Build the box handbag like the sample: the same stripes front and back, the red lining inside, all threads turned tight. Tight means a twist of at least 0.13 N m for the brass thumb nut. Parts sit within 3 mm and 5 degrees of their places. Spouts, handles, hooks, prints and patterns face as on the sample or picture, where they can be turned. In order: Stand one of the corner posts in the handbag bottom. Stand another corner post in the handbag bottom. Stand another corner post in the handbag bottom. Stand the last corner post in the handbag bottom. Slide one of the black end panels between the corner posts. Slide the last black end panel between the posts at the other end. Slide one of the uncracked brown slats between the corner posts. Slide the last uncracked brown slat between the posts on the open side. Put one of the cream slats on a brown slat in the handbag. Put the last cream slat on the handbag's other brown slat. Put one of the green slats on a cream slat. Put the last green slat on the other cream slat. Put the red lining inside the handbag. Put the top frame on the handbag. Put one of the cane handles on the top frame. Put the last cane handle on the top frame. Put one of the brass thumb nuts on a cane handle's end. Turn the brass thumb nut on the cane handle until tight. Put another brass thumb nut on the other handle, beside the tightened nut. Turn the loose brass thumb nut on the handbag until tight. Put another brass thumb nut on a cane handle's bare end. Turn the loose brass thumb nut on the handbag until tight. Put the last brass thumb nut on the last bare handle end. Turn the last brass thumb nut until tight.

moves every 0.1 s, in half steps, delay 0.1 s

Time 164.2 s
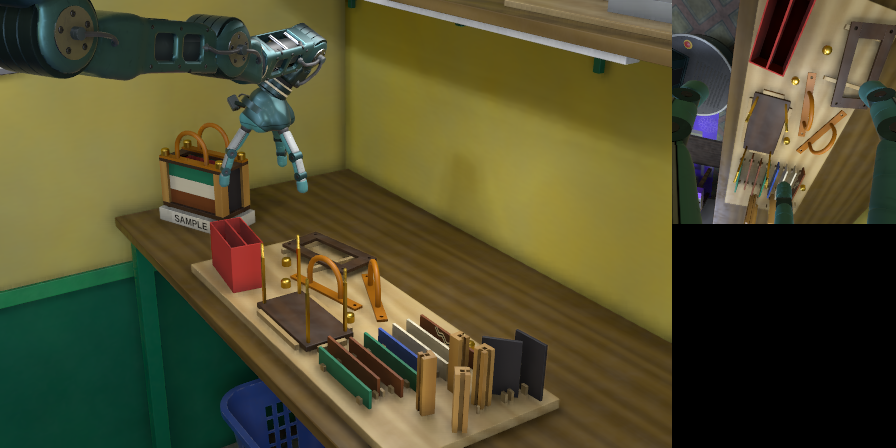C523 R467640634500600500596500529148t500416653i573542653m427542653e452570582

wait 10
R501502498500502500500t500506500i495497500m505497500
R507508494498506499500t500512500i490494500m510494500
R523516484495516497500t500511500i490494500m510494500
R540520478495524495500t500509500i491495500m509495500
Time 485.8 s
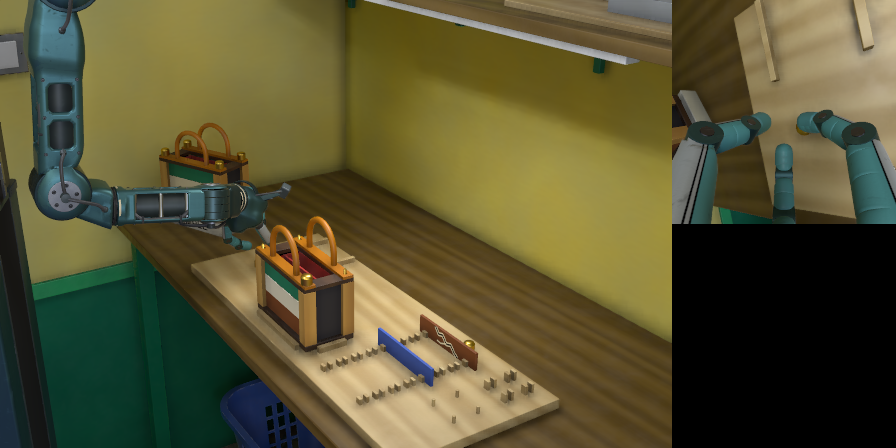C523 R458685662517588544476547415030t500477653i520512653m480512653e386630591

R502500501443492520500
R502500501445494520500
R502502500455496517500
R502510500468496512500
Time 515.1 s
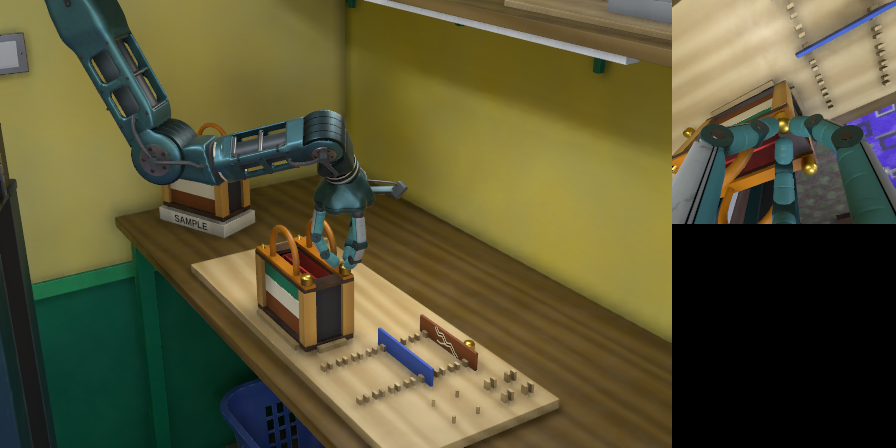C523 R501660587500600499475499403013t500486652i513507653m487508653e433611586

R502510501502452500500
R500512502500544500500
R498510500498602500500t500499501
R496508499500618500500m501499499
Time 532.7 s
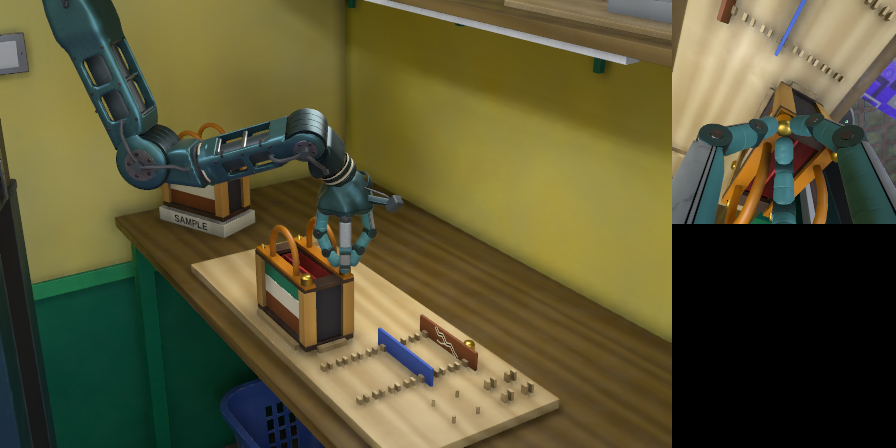C523 R501661587499600499422499437014t500485652i514508653m487507653e424615590

R501496498502384500500t500501500
R504502499502382500500
R502506501500386500500
R500510502500452500500
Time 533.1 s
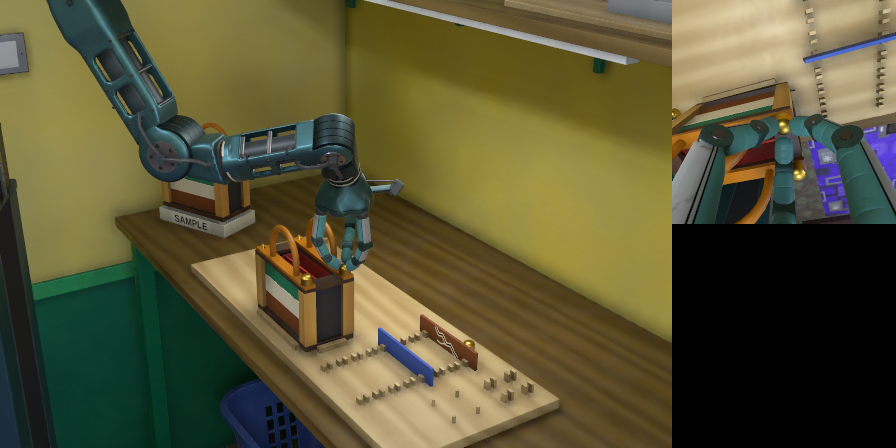C523 R501661587500600499496499400012t500486652i513507653m487507653e436609586

R500512500500544500500
R498510499500602500500t500499501
R498510499500618500500
R498506500500622500500
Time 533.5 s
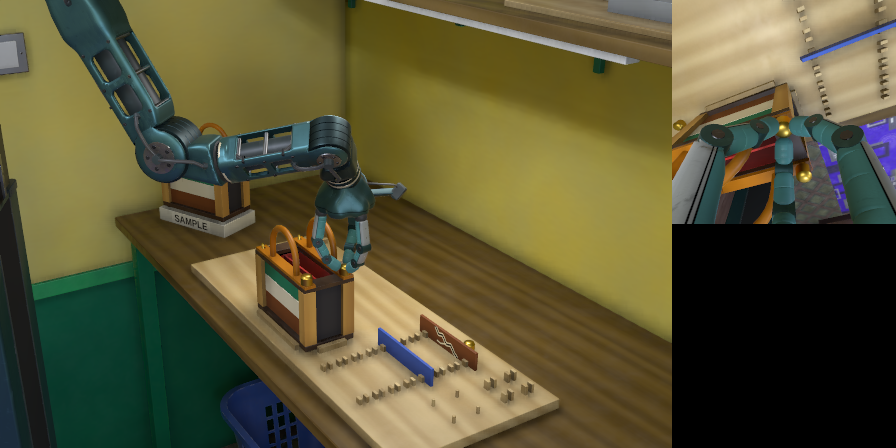C523 R501662587499600500446499416013t500485652i513508653m487507653e429613588

R500500500500620500500
R500496498500552498500
R500492498500458498500i498499499
R500492498500402500500
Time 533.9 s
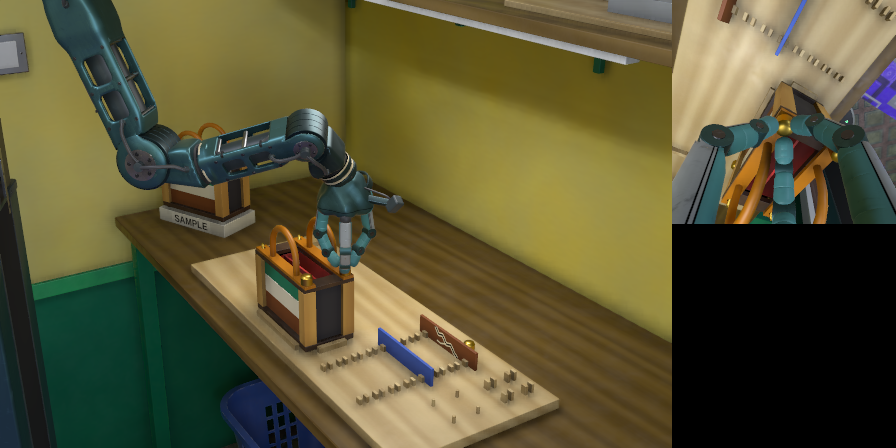C523 R501661587499600500422499437014t500484653i514508653m487507653e424615590

R501496498500386500500
R504502499502382500500
R502506501502384500500
R500510502500452500500
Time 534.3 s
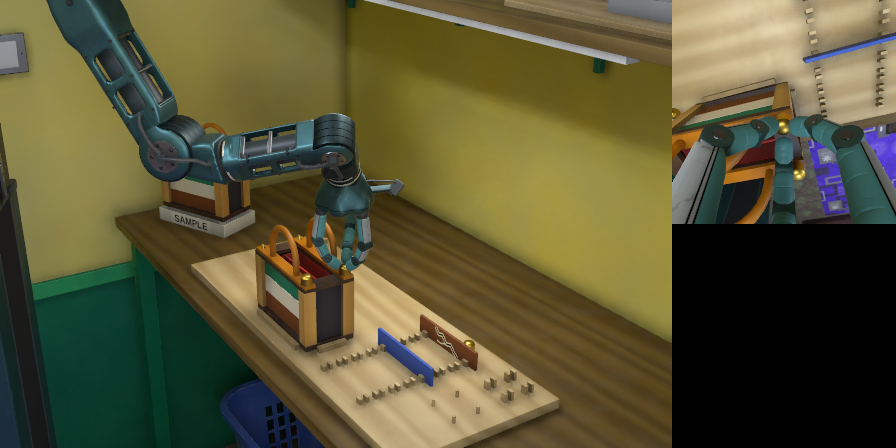C523 R501661587500600500497500400013t500485653i512507652m487507653e437609585

R500512500500546500500
R498510499500602500500
R496508499500618500500i501500501
R498506500500622500500
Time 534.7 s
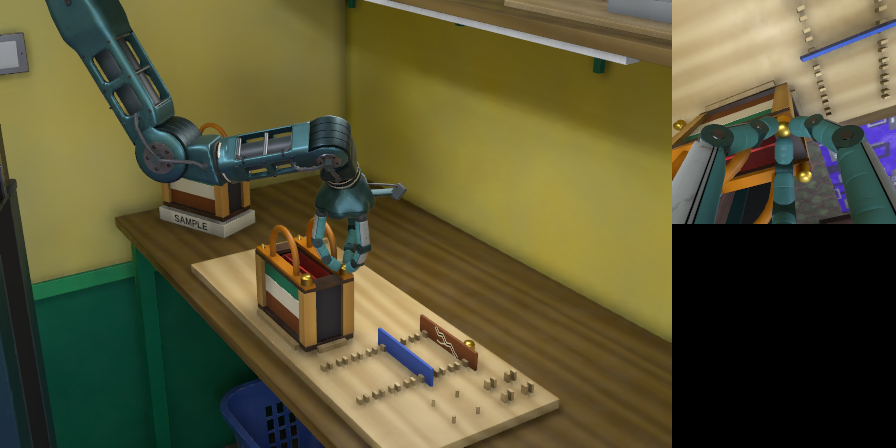C523 R501662587499600500446499416014t500485653i514508653m487507653e429613588

R500500500498620499500
R501494498500552498500
R500492498500458498500t500501499i498499499
R500492498500402500500t500502499i497498499
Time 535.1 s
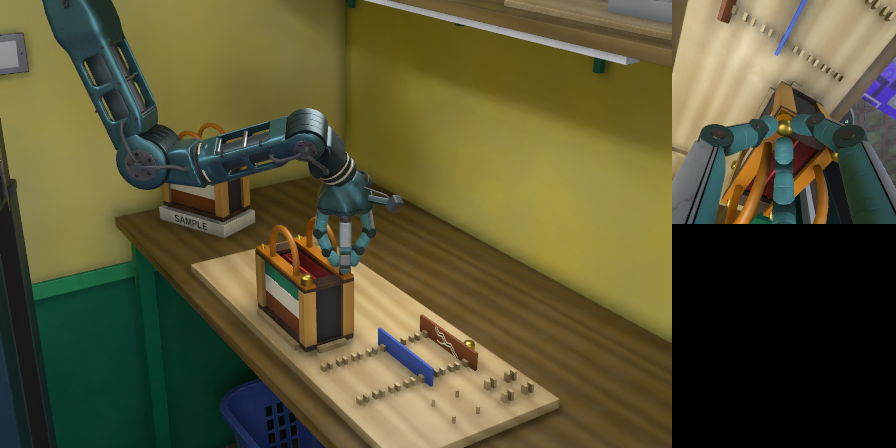C523 R501661587499600499422499437014t500484653i514508653m487507653e424615590

R501496498500384500500i499499499
R504502499502382500500t500501500
R502506501502386500500t500499500
R500508502502450500500
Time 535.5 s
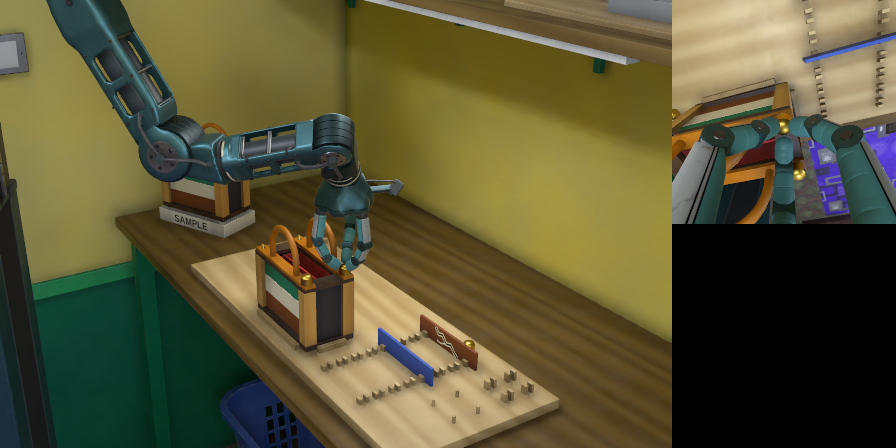C523 R501661587500600499496499400012t500486652i513507652m487507653e436609585

R500512500500544500500
R498512499498602500500
R498508499500620500500t500499501
R498504500500622500500
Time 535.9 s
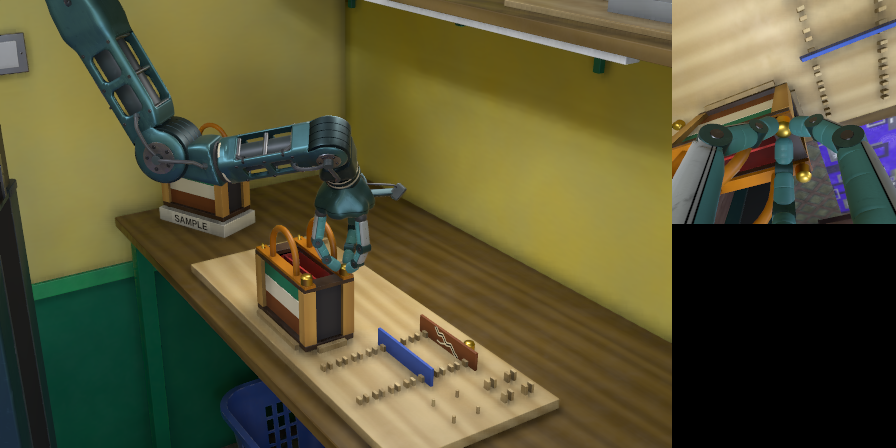C523 R501662587500600500446499416014t500485652i514508653m487507653e428613588

R502500500500618500500t500500501
R501496498500552498500
R500492498500460498500i498499500
R500492498500402498500t500501500i497498500
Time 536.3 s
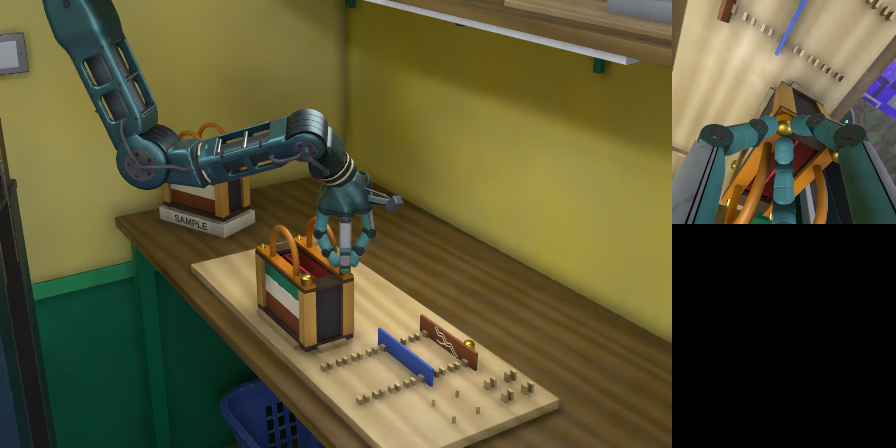C523 R501661587499600500422499437015t500484653i514508653m487507653e424615590

R502494500500384500500i498499500
R504500499500382500500
R504504499502384500500i501500500
R502504501502416501500
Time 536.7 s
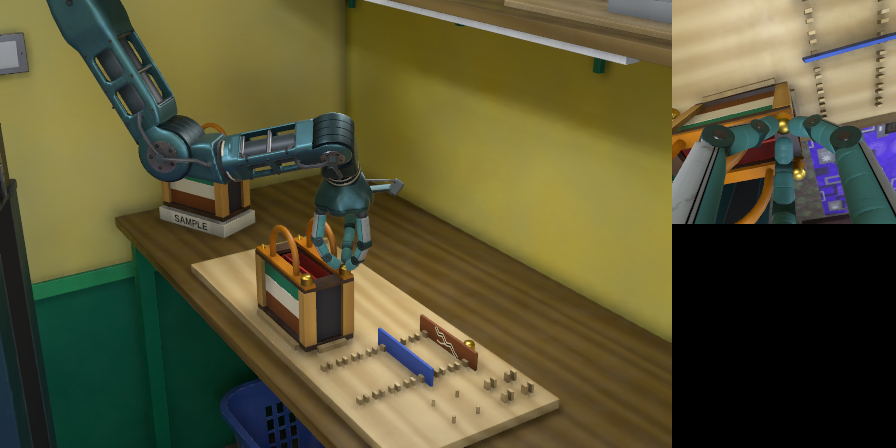C523 R501661587500600499496499400012t500485653i512507653m487507653e436609585

R500500502500462502500
R498500500500492500500
Rt500500499
hold
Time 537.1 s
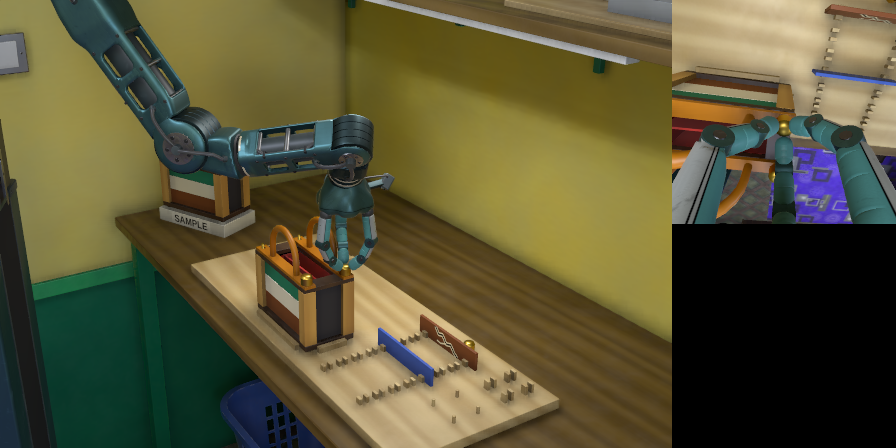C523 R501661587500600500513500401013t500485653i513508653m487507653e439607585

hold
R500508500498550500500i499500499
R500514500498598500500
R498510500500618500500
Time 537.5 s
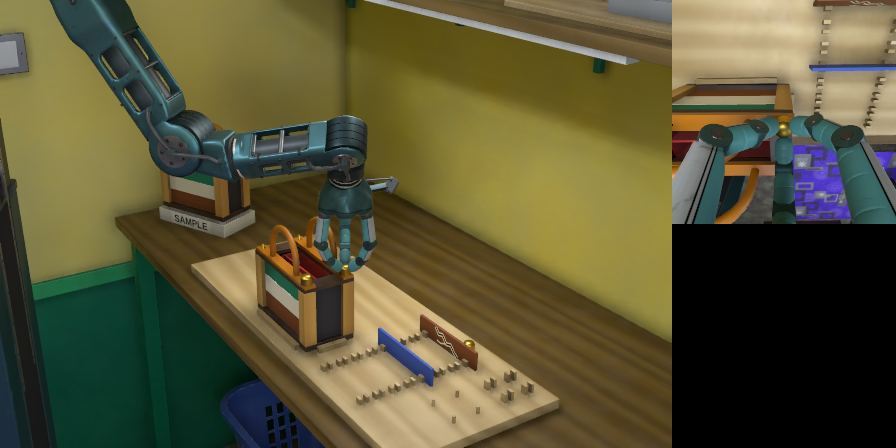C523 R501662587499600499479499402013t500485652i513507652m487507653e434611586

R498508500500620498500t500500501
R500504500500618498500t500501501
R500498500500604498500
R500492498500524500500
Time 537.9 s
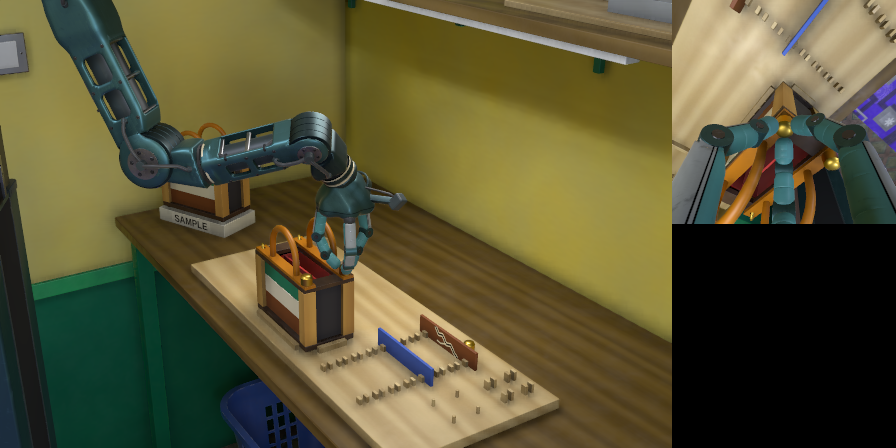C523 R501662588499600500414499449015t500485653i514508653m487508653e422616591

R500490498500436500500i497498499
R501494498500392500500
R501498498500382500500t500501499i499499500
R502504500502382500500
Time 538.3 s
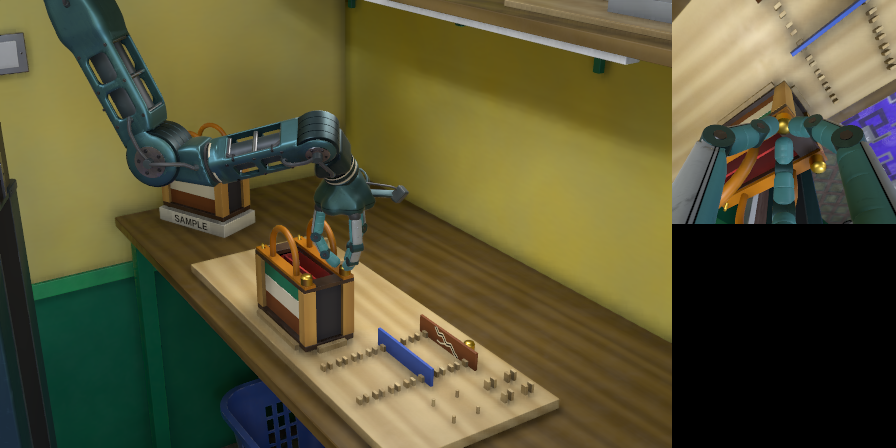C523 R501661587500600499461499408012t500485653i512507652m487507653e431612587

R502508501502398500500
R500510502500478500500i501500500
R498512500500566502500t500499500
R498510499500610500500
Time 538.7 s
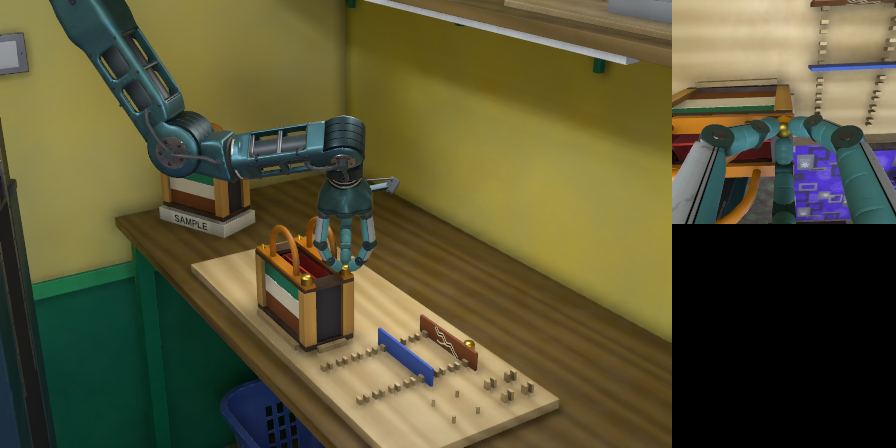C523 R501662587500600500479500402013t500486652i513507652m487508653e434611586

R498508499498620500500
R500504500498622500500
R502498500500606498500
R501494498500524498500t500500501
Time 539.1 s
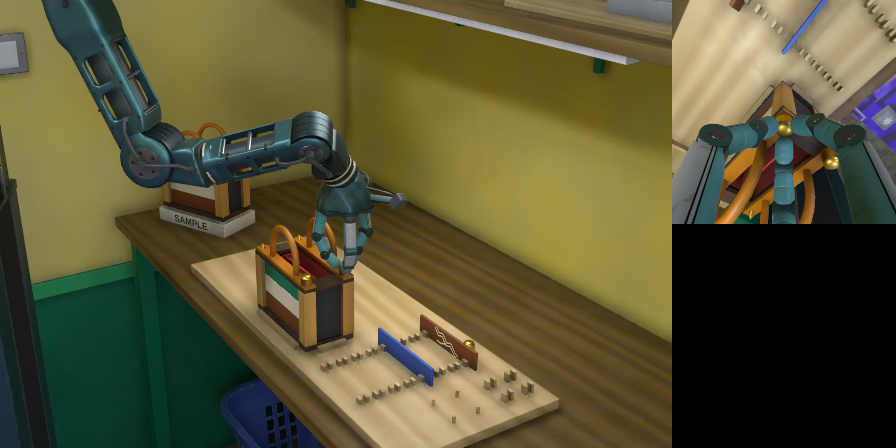C523 R501662588499600499414499449015t500484652i514508653m487507653e423616590

R500492498500438498500
R501492498502394500500t500501500i498499500
R502496500502382500500
R502502500502382500500
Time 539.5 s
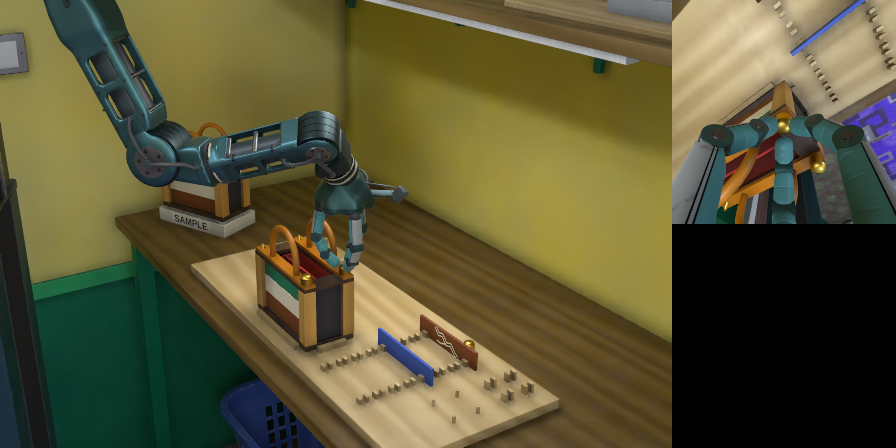C523 R501661587499600499461499408013t500485653i513507653m487507653e431612587

R502508501500398500500
R502510501500478500500
R500512500500566500500
R498510499500610500500
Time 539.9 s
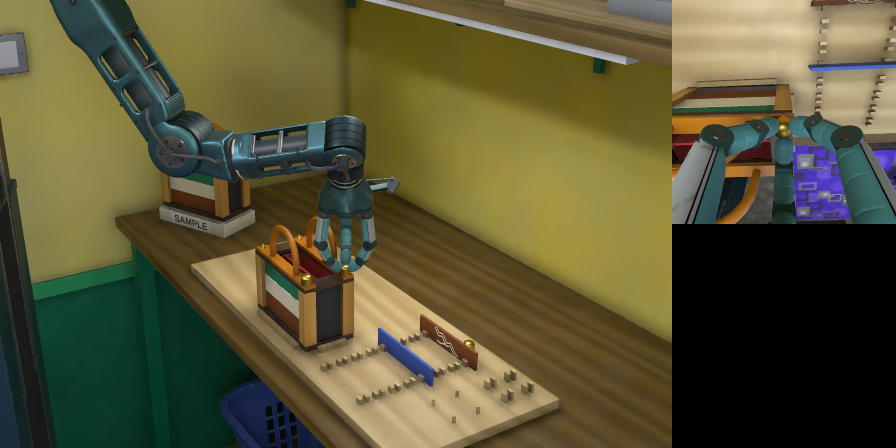C523 R501662587500600499480499402013t500485653i512507653m487508653e434610586

R496508501500620500500
R500504500500622500500i500500499
R500498500500606498500t500501500
R500494498500526498500
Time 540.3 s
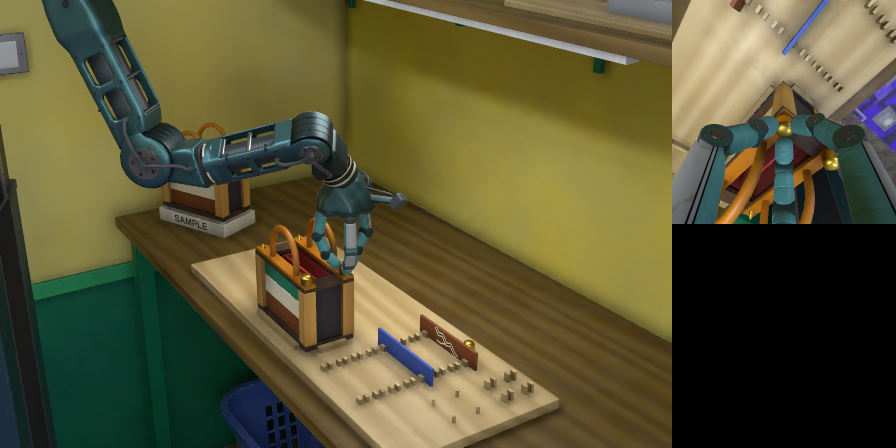C523 R501662588499600500414499448015t500484653i515508653m487508653e423616590

R500490498500438498500t500502499i498499499
R501492498500392500500i497498499
R502498500500382500500i499499500
R504504499502382500500
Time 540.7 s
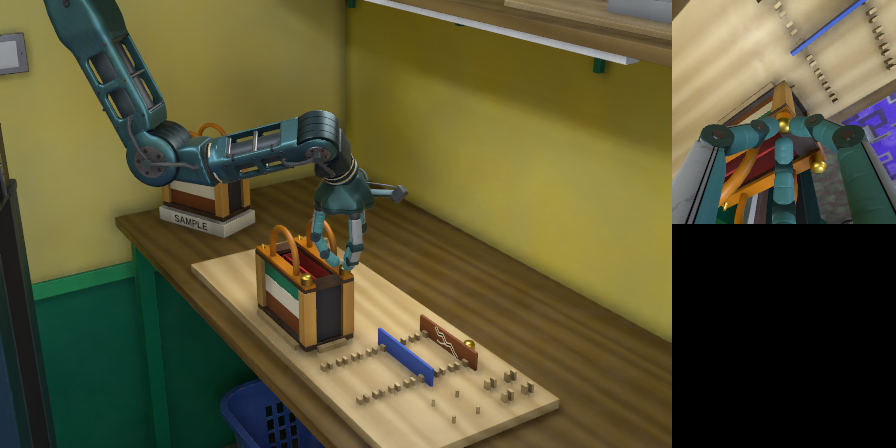C523 R501661587500600499461499408012t500486652i512507652m487507653e431612587

R502508501502398500500t500499501
R500510502500480500500
R498512500500566500500
R498510499500610500500
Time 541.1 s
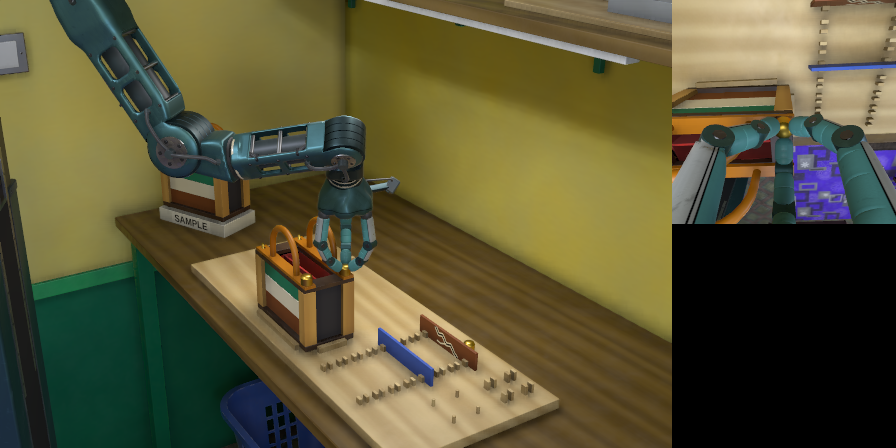C523 R501662587500600499480499402013t500486652i513507652m487508653e434611586

R498508499500620500500t500499500
R500504500500622500500
R502500500500606500500
R501494498500526498500
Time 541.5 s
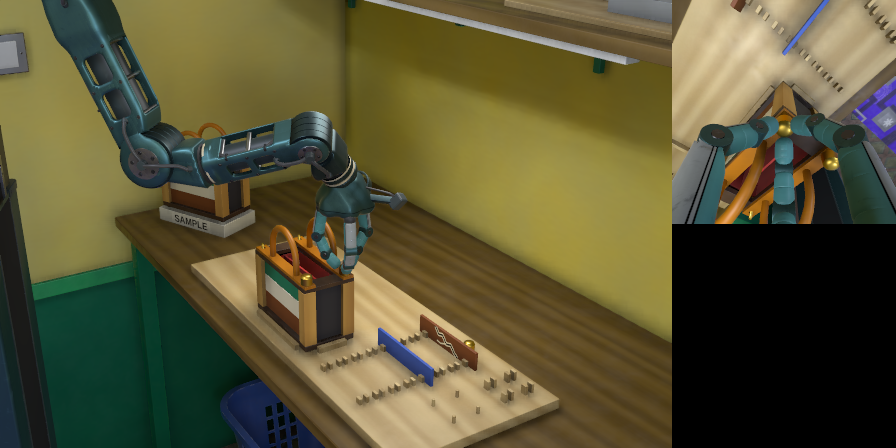C523 R501662587499600500414499448015t500484653i514508653m487508653e423616590

R500490498500438498500i498499499
R500492498500394500500
R502498500500384500500t500501500
R502502500502382500500
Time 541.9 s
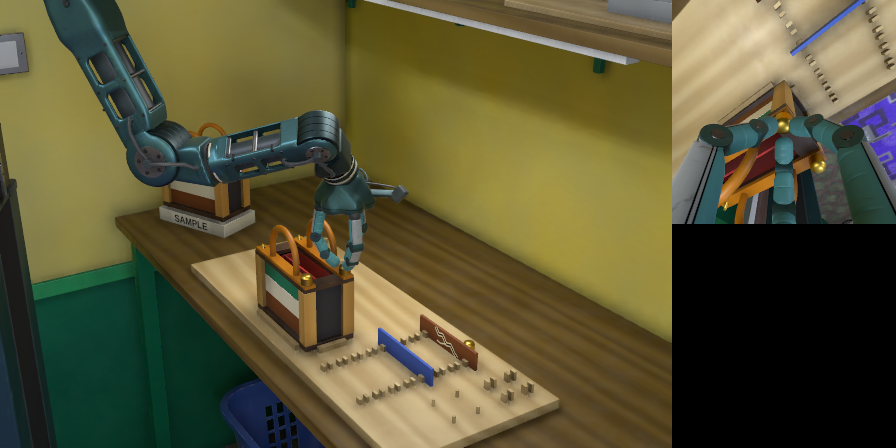C523 R501661587499600499461499408013t500485653i513507652m487507653e431612587

R502504501502390500500
R500502502502430500500
R500500502500474502500
hold
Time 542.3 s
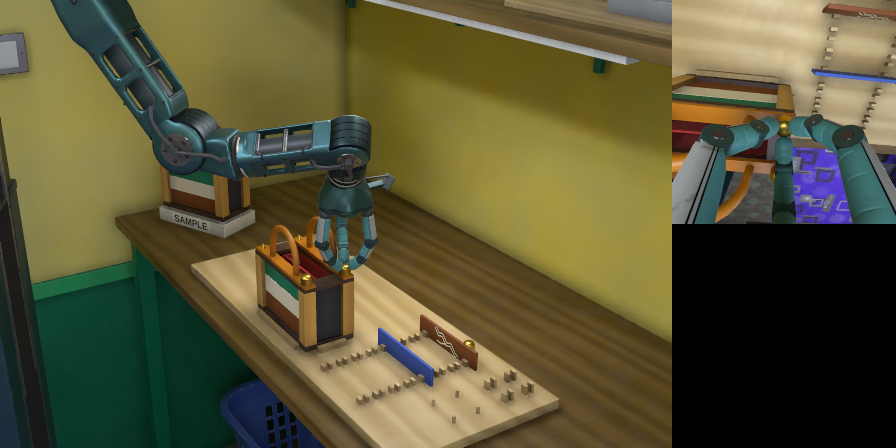C523 R501661587500600500513500401013t500485653i513507652m487507653e439607585

hold
R500500500500512500500t500497500i503501501m498501500
R500502500500524498500t500493500i507504501m494503500
R500504498500530500500
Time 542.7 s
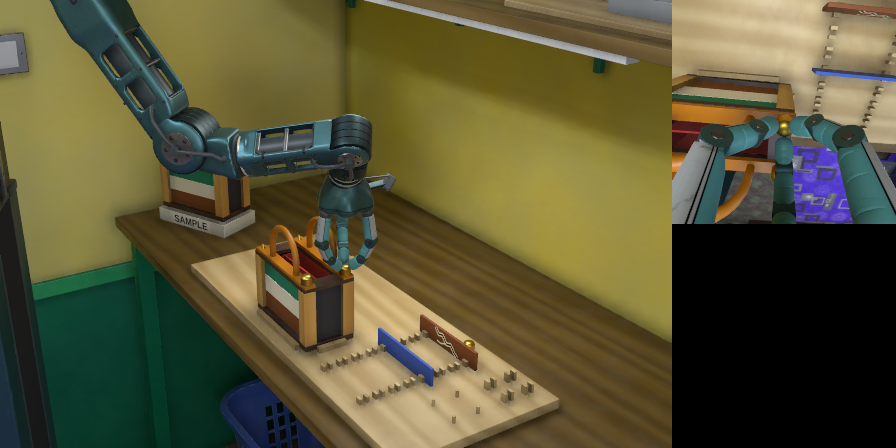C523 R501661587500600500505500400018t500482653i515509653m486508653e438608585

R500506498500528500500i504502500
R500510500500518500500
R500512500
R500508500
